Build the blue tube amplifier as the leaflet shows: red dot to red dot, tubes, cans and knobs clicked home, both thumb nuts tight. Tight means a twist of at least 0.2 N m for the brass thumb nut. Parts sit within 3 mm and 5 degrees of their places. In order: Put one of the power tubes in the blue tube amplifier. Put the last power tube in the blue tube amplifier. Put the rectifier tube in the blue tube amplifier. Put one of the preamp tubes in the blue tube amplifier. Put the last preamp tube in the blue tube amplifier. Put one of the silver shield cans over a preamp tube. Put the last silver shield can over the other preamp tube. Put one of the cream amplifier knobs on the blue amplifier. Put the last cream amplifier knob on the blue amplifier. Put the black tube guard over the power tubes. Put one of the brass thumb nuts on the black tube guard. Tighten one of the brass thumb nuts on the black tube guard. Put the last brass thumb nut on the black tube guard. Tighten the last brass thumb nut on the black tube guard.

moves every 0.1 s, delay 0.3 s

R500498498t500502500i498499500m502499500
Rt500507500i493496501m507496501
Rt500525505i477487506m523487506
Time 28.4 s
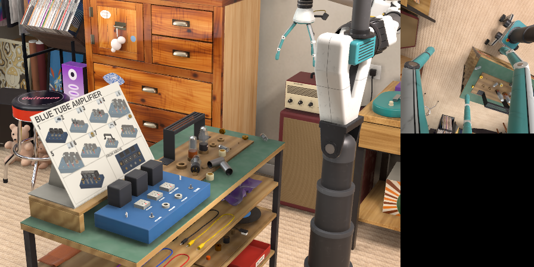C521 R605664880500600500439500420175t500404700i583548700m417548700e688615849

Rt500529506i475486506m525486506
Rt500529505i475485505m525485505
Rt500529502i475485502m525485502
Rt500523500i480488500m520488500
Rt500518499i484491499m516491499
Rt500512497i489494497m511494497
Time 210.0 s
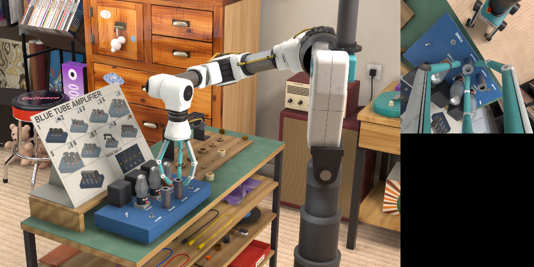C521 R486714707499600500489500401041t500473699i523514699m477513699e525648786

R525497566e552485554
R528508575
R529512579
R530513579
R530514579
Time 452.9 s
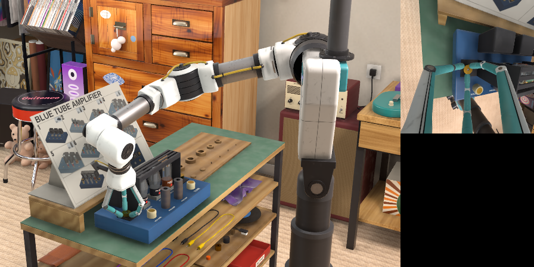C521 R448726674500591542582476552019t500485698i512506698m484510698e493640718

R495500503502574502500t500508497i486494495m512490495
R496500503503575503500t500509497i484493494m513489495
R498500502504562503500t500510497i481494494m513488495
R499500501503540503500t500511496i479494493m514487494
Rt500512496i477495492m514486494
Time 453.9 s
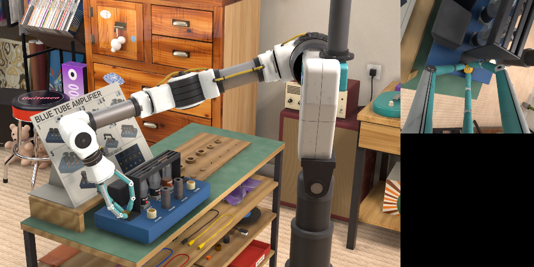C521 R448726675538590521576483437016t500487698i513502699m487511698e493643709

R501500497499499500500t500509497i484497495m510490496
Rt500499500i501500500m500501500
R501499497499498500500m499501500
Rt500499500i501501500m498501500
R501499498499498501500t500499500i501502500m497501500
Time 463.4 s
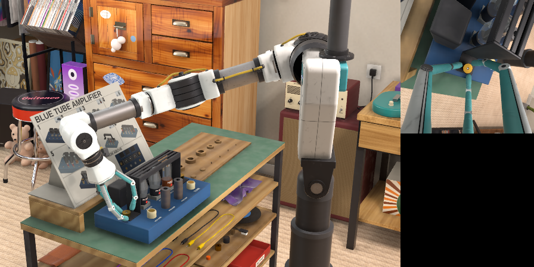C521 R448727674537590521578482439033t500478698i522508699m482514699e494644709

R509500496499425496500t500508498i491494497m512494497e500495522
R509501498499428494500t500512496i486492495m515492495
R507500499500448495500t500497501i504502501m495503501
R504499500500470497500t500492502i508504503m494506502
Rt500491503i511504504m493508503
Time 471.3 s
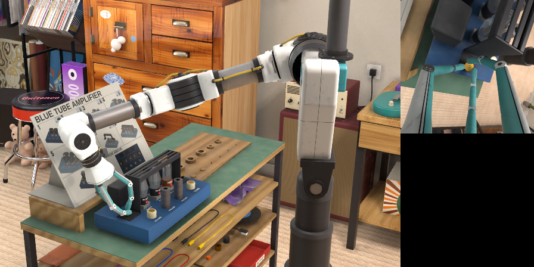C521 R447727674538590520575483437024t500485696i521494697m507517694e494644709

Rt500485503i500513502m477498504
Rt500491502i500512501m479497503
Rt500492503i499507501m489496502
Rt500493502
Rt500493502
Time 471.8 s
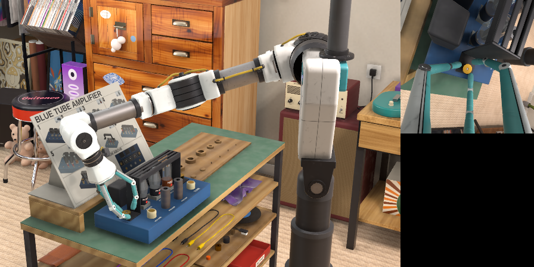C521 R448726674538590520575482437037t500475698i523509699m482516698e494644710

Rt500492502m500499500
hold
Rt500491503
R499500499
R498497499t500491502i499501500
R497495499t500491502
R496490497t500501500
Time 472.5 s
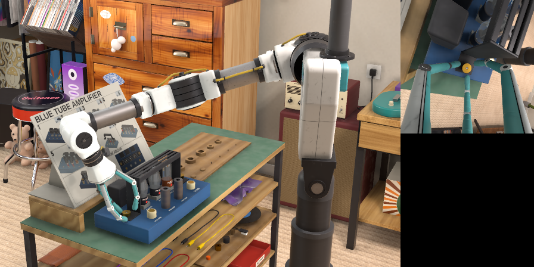C521 R448726674538590520575482436040t500473700i523512700m477513700e494644709

R497488497t500506499
R498490497t500508498
Rt500506499
Rt500503499
R501497499
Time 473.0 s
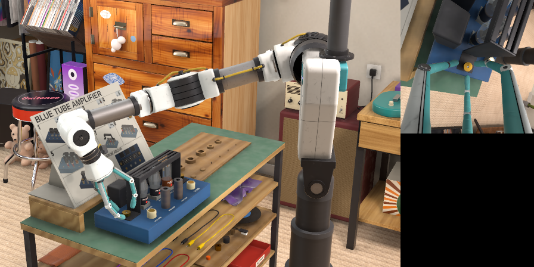C521 R447724674538590520575482437042t500471700i522513700m477513700e493642708

hold
hold
hold
hold
hold
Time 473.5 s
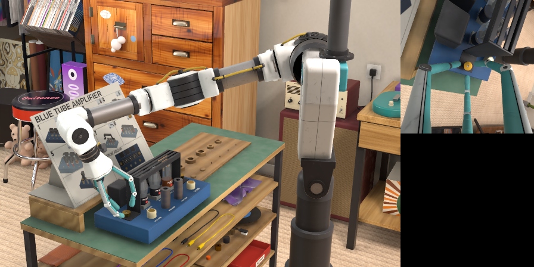C521 R446723674538590520575482437040t500474699i522513700m477513700e493642708

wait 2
R497488497t500494500i505502500m495502500
R494477495500500501500t500491500i508504500m492504500
R497461494498500504500t500492500
R505451495496500508500
R521449497494500511500e500484562
R536453498494500512500e505479571
R551458498493500512500e508470573
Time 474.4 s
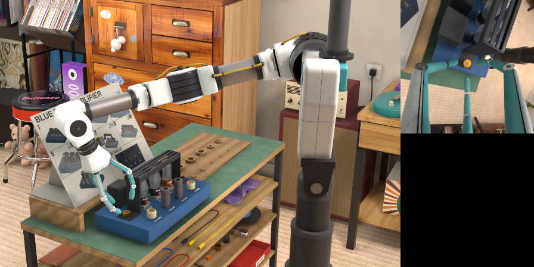C521 R445714672535592519576484437057t500465699i530517700m470517700e492638711

R563458496492500513500e513464573
R571457495491501514500
R574457495491501514500
R568461495492500513500
R553471496493500511500
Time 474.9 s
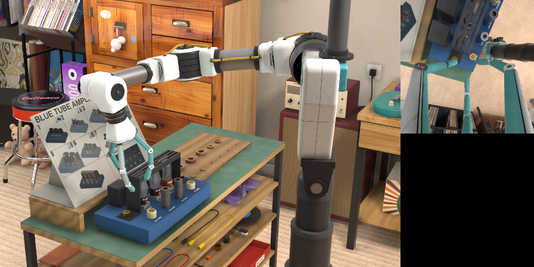C521 R461696671515598509579494438057t500465699i530517700m469517700e495627740

R537482496495500508500
R521492497
hold
hold
hold
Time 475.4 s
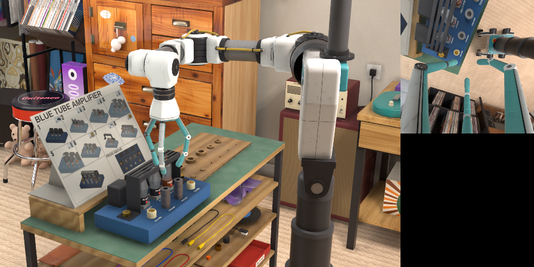C521 R480686669500600500579500439057t500465699i530517700m469517700e501622754

hold
hold
hold
hold
R501499498
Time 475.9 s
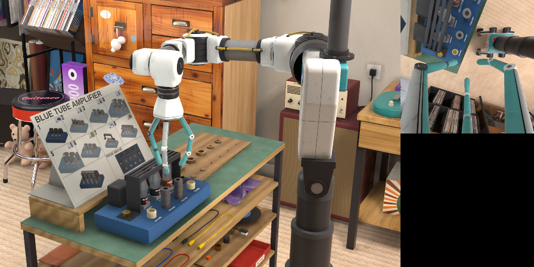C521 R481685669500600500579500438057t500465699i530517700m469517700e501622754

hold
hold
hold
hold
hold
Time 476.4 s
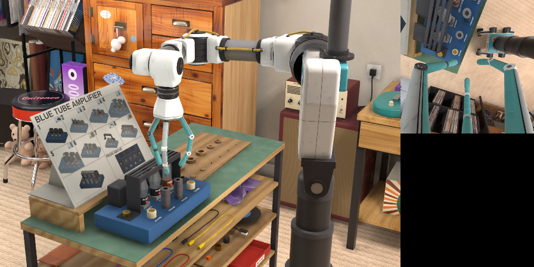C521 R481685669500600500579500438057t500465699i530517700m469517700e501623754

done
